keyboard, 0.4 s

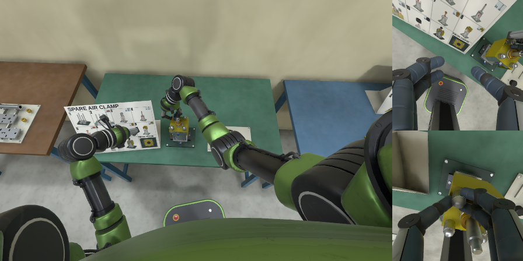R -120 815 487, 0 100 -1, 95 0 31, 7, tips 0 -14 144, 12 13 146, -12 8 145. L -274 660 301, -6 92 40, 88 -14 46, 39, tips 0 29 146, 12 -27 146, -12 -28 146. Base. Camera 1001, 0 89 45, 100 0 0

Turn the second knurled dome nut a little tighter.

R> s1 q1 z5 thumb 0 -31 16 index 0 28 13 middle 0 21 9
